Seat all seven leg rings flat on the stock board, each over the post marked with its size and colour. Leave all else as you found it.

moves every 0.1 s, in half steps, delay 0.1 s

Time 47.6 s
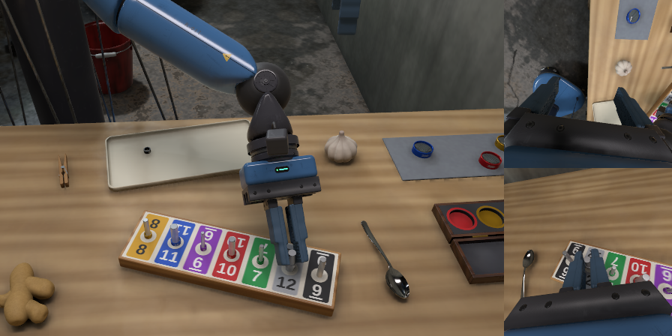C543 R520628335518558421403500477014e445557412 L544591434506600494495494400094e488560492

hold
hold
R500500500500500500511
hold
hold
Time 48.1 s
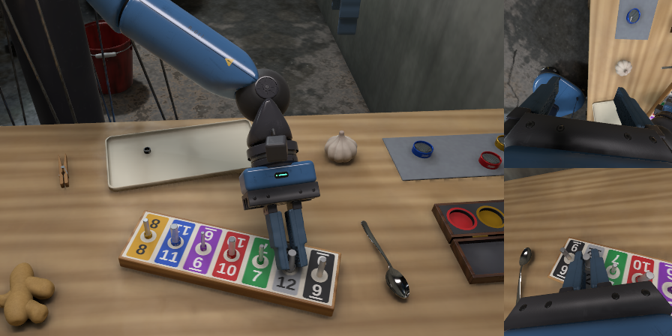C543 R520629335519558421403500477014e446557411 L544591434506600494495494400094e488560492

hold
hold
hold
hold
hold
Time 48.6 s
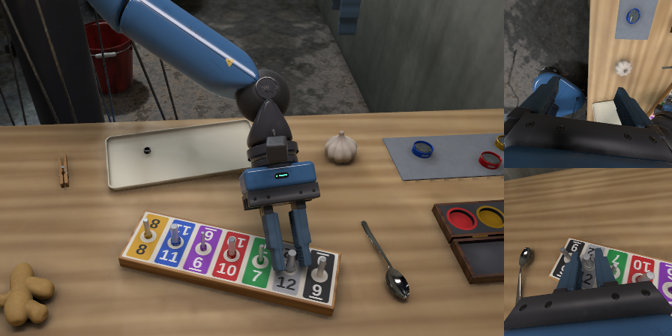C543 R521629335518559421403500477025e446557411 L544591434506600494495494400094e488560492

R497480508
R493462520
R478452538
R463446555
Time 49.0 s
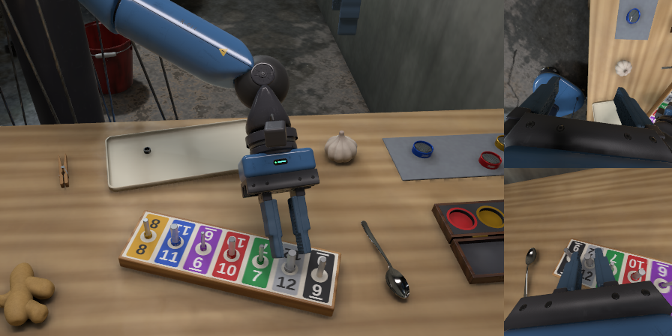C543 R518622340519559421403500477025e438562416 L544591434506600494495494400094e489560492

R446460567500498500500
R434478574500496500500
R428492574500494500500
R425500573500492500500
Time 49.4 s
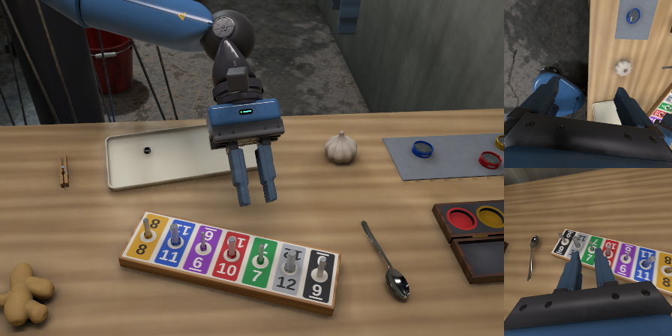C543 R505616356521559422404500474025e417569427 L544591435506600494495494400094e489560492

R423506574498490501500
R423510574498490501500
R425514573500490500500
R425516573500490500500
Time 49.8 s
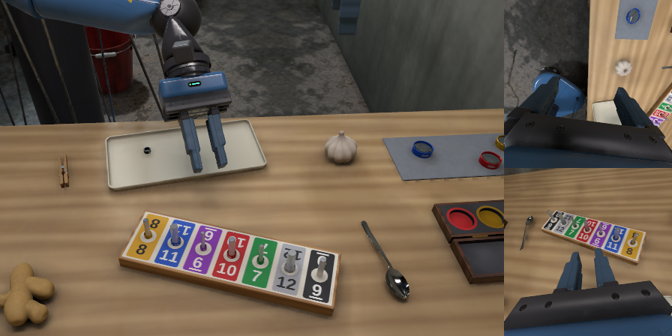C543 R488618372527559424406500466025e395570433 L544591434506600494495494400094e489559492

R425522573500490500500
R427528573500488500500
R430534569500490500500
R434538563500492500500
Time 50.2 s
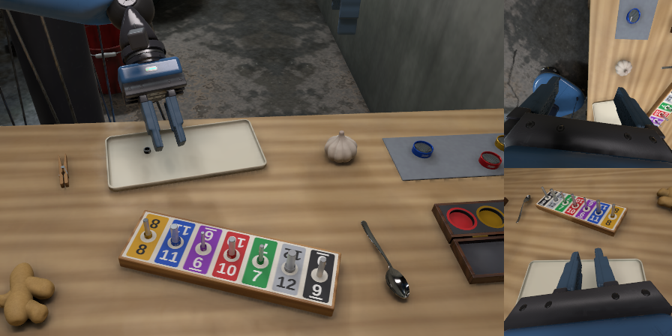C543 R472623388534559426409500459025e375567432 L544591434506600494495494400094e489560492

R450536549500492500500
R469528531500492500500
R484518515
hold
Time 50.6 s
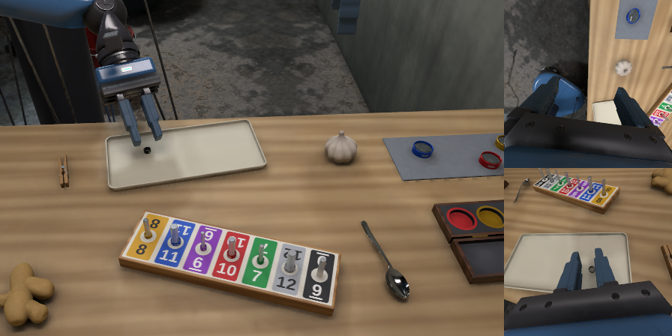C543 R464629396537559428411500454025e369564426 L544591434506600494495494400094e488560492

hold
hold
R500508500
R500518500
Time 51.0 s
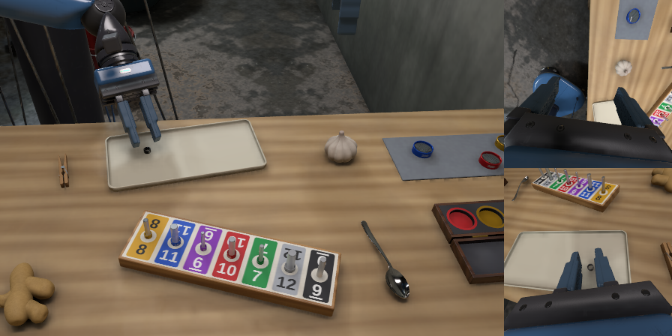C543 R464630396537559428411500454025e369564427 L544591434506600494495494400094e488560492

R501518502
R501512502
R500506500
hold
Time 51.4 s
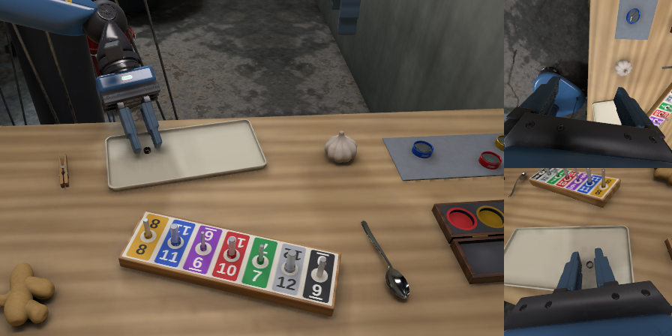C543 R464633396537559428411500454025e371565427 L544591434506600494495494400094e488560492

hold
R500498500500500500475
hold
R500500500
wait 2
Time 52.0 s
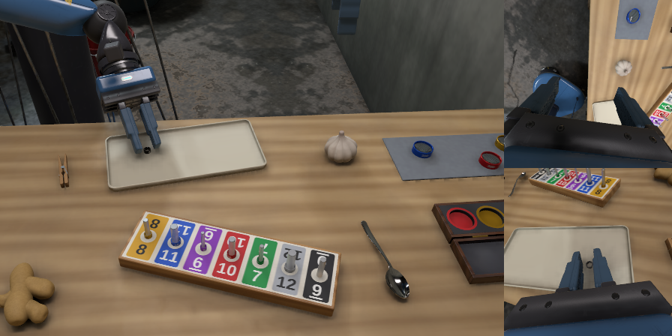C543 R464633396537559428411500454011e371565427 L544591434506600494495494400094e488560492

hold
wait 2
R508484493
R521468481
R538460464
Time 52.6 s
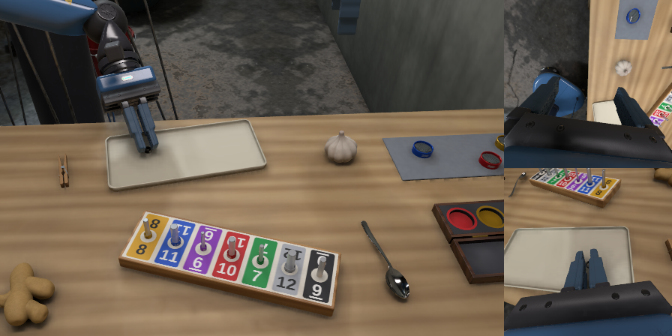C543 R465631395537559428411500454011e371565429 L544591434506600494495494400094e488560492

R555456447
R566458437498504501500
R571466433
R573474432500504500500
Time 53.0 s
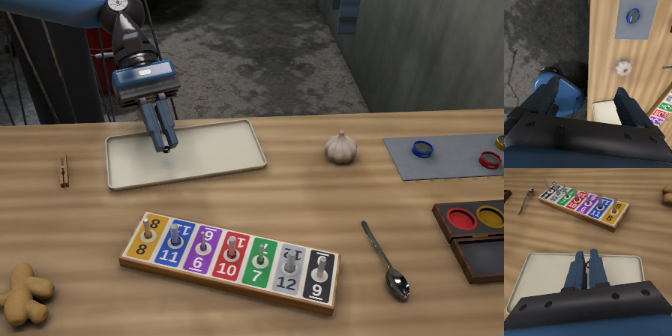C543 R478622383536559427410500456011e382568435 L544591435506600494495494400094e488560492

R572478430500504500500
R574482429500504500500
R574486429500506500500
R575488431500506500500
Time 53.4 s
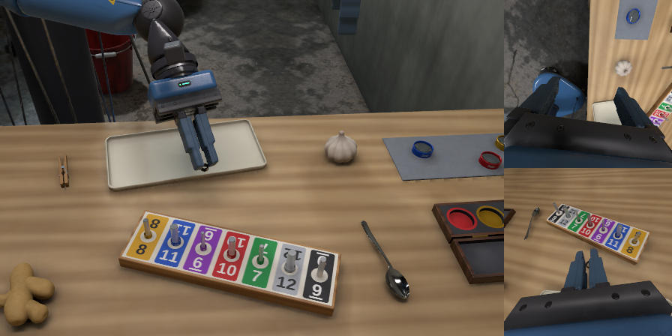C543 R495618367533559426409500459011e402571432 L544591434506600494495494400094e488560492

R576490431500504500500
R576494431500504500500
R575498431500504500500
R575500431500504500500
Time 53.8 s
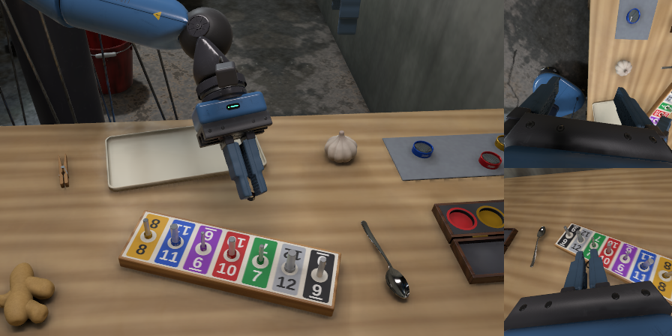C543 R512616351531559425407500462011e423568423 L544591434506600494495494400094e488560492

R573504432
R565510439
R554514452502500499500
R536514471
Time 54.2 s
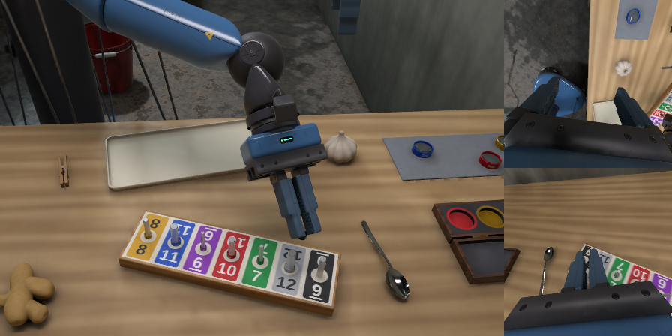C543 R527617336529559424407499464011e442559412 L544591434506600494495494400094e488560492

R517510487
R505504496
hold
hold
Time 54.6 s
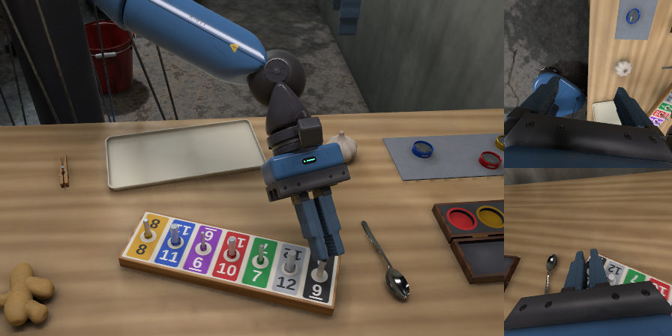C543 R531619333529559425407500464011e446556410 L544591434506600494495494400094e488560492

hold
R501504502
R500508500
R500508500
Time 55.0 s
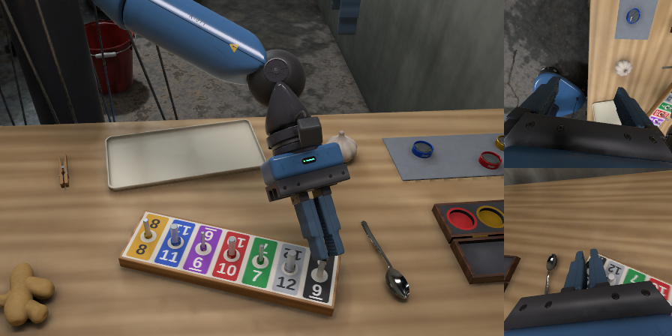C543 R531620333529559425407500464011e447556410 L544591434506600494495494400094e488560492

R498508501
R498506501
hold
hold
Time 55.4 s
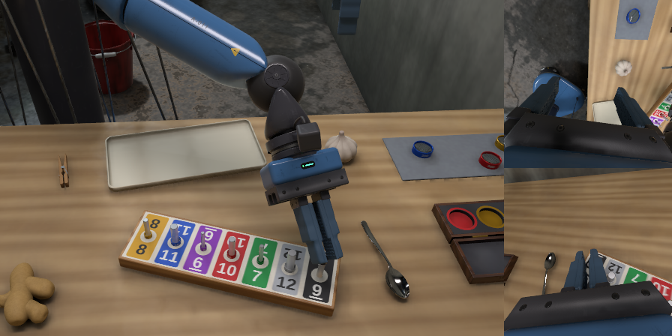C543 R530621333529559425407500464011e447556410 L544591434506600494495494400094e488560492

hold
R501510502
R501524502
R500530500
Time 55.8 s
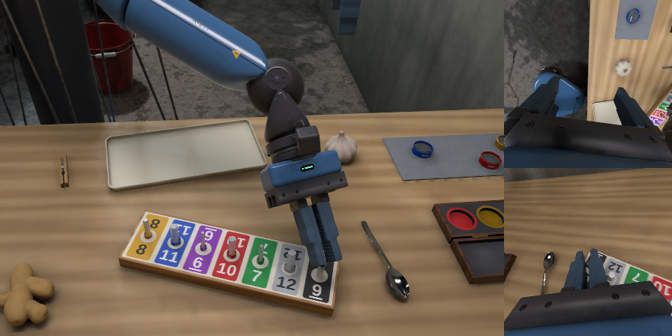C543 R531624333529559425407500464011e449554409 L544591434506600494495494400094e488560492

R500530500
R500522500
R500512500
R500504500
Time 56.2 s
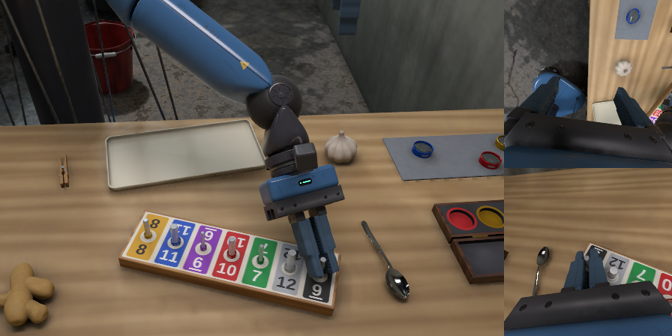C543 R531629333529559425407500464011e453551407 L544591434506600494495494400094e488560492

R498502501
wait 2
R498502501500500500510
R498502501500500500505
hold
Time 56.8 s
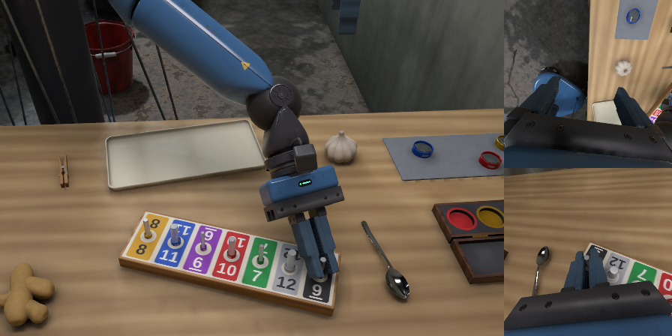C543 R531629333530559425407500464011e453551407 L544591435506600494495494400094e488560492

hold
hold
hold
hold
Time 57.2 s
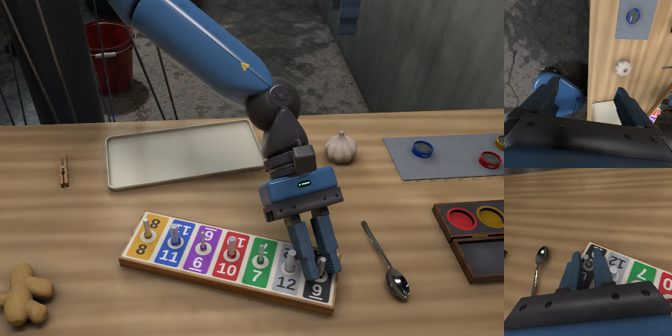C543 R530629333529559425407500464021e453551407 L544591434506600494495494400094e488560492

hold
hold
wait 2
R498482507
R494462517
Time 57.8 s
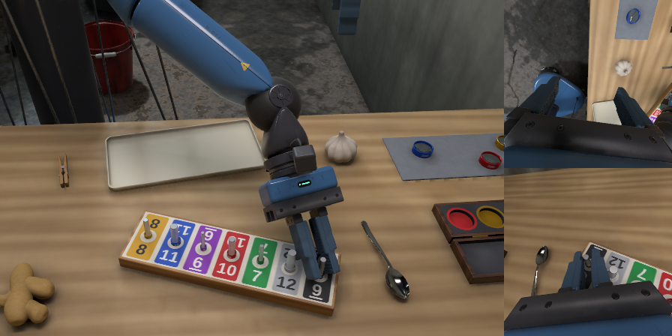C543 R530629333529559425407500464016e451552408 L544591434506600494495494400094e488560492

R486448531
R479438540
R470438552
R460442564
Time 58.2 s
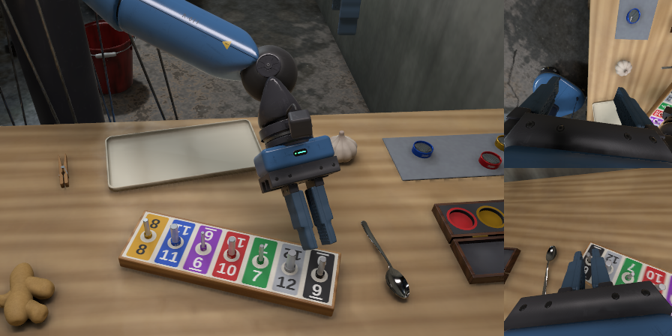C543 R527617341530559425407500463016e437562417 L544591434506600494495494400094e489560492

R453450573
R450458577
R456466566
R469478548
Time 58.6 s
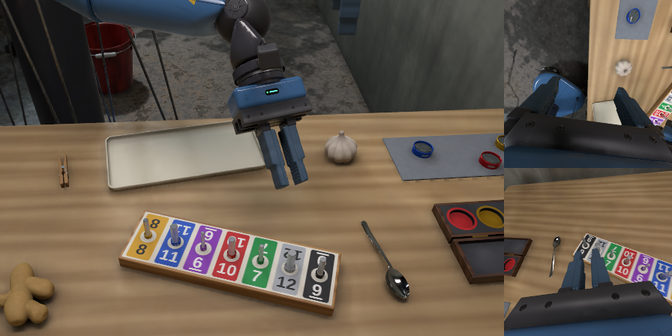C543 R517607357530559425407500463016e422568426 L544591434506600494495494400094e489560492

R483490528
R493498511
hold
hold
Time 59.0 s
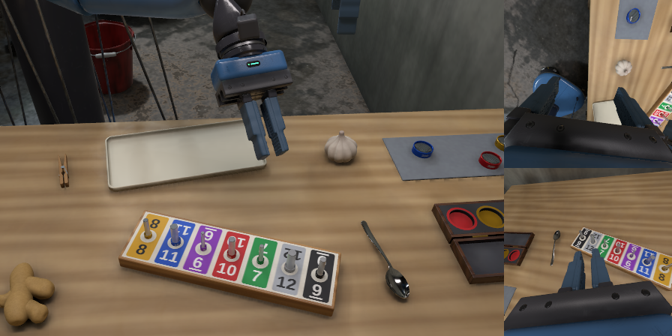C543 R513604362530559425407500463016e419569427 L544591434506600494495494400094e488560492

hold
R500498500500500500540
R500498500500500500540
R500500500500500500540
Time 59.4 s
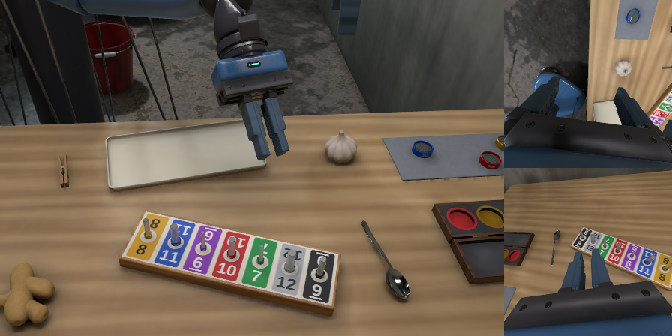C543 R513604362530559425407500464016e419569427 L544591434506600494495494400094e488560492

R500500500500500500540
R500498500500500500530
hold
R498500501
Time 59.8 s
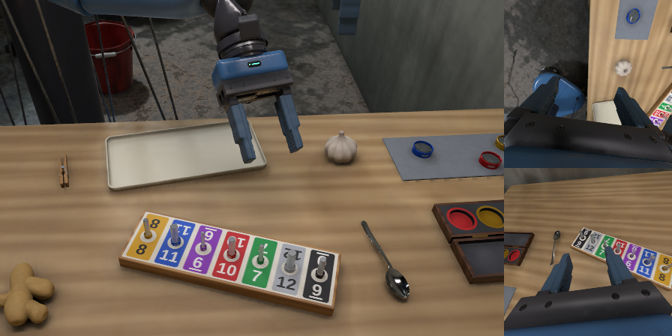C543 R513604362529559425407500464056e419569427 L544591434506600494495494400094e488560492

hold
hold
hold
hold
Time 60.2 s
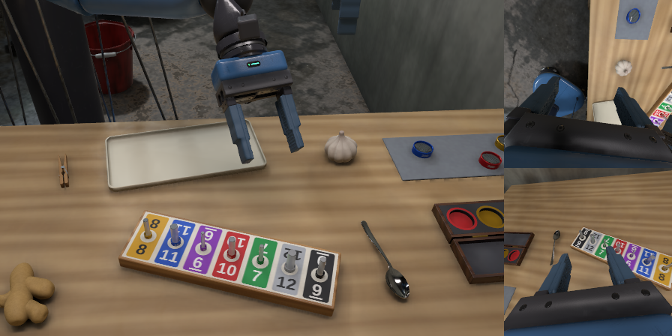C543 R513604362530559425407500464060e419569427 L544591434506600494495494400094e488560492

hold
hold
hold
hold
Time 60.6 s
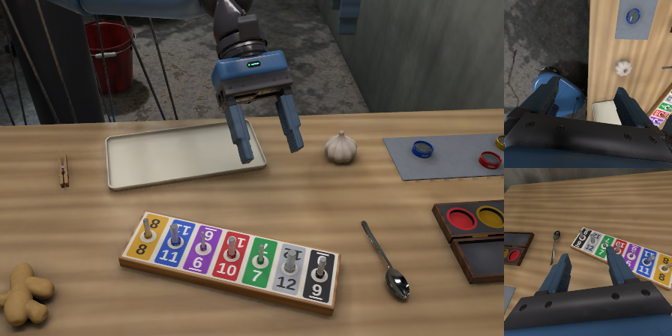C543 R513604362529559425407500464060e419569427 L544591434506600494495494400094e488560492

hold
hold
hold
hold
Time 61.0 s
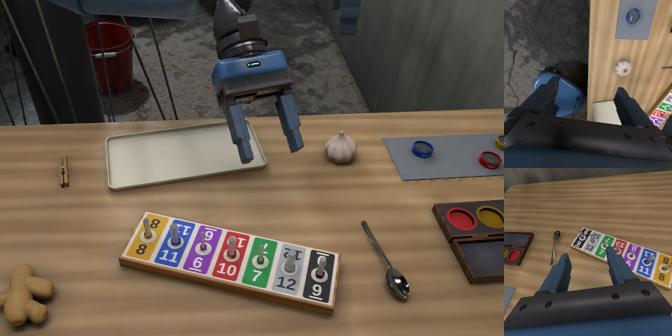C543 R513604362529559425407500464060e419569427 L544591434506600494495494400094e488560492

done
